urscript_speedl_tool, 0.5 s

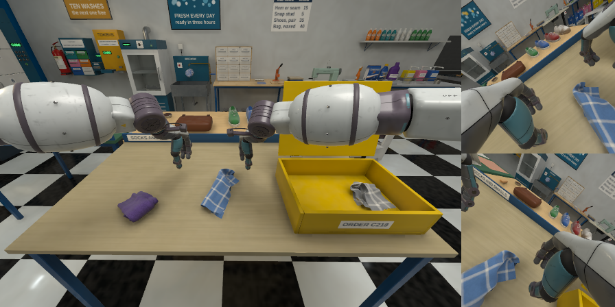R 66 402 598, 1 100 0, -9 0 100, 42, tips 21 27 153, 34 89 155, 9 89 154. L -190 377 573, 1 100 0, -14 0 -99, 45, tips 21 -26 153, 33 -91 155, 9 -91 154. Base. Head 0 32. Camera 519, 0 52 85, 100 0 0

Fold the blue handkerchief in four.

speedl(in_tool([0.099, 0.023, 0.117, 0.00, 0.00, 0.00]), a=5) # right
rq_move(165) # right
set_thumb([0.000, 0.000, 0.000]) # right
set_index([0.000, 0.000, 0.000]) # right
set_middle([0.000, 0.000, 0.000]) # right
speedl(in_tool([0.000, -0.001, 0.000, 0.00, 0.00, 0.00]), a=5) # left
rq_move(159) # left
set_thumb([0.000, 0.000, 0.000]) # left
set_index([0.000, 0.000, 0.000]) # left
set_middle([0.000, 0.000, 0.000]) # left
set_base([0.000, 0.000, 0.000])
set_head([0.00, 0.00])
